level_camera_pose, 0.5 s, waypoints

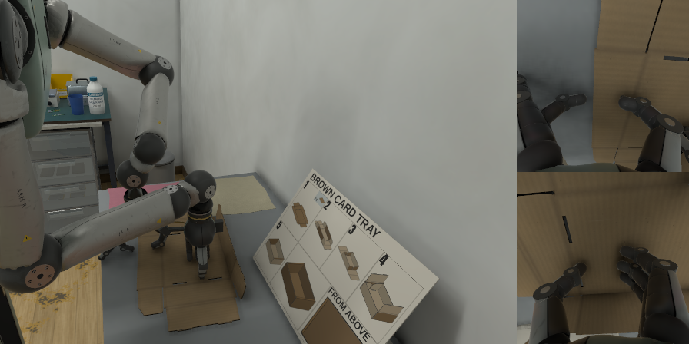R -103 650 730, 1 100 1, -27 -1 96, 45, tips 0 -34 145, 23 34 146, 0 29 146, -23 33 147. L -269 662 789, 4 100 0, 96 -4 26, 43, tips 0 31 129, 23 -103 129, 0 -30 131, -23 -103 129. Base. Camera 670, 3 45 89, 100 -8 0
R474662433501600501473499596045t500500500i500500500m500500500r500500500 L433666447504600500596496526043t500500500i500500500m500500500r500500500 B500500500

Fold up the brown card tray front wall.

R474667432501600500472500596051t500500501i500510502m500505500r500499500 L434667448506600502596493526043i500499500r500499500
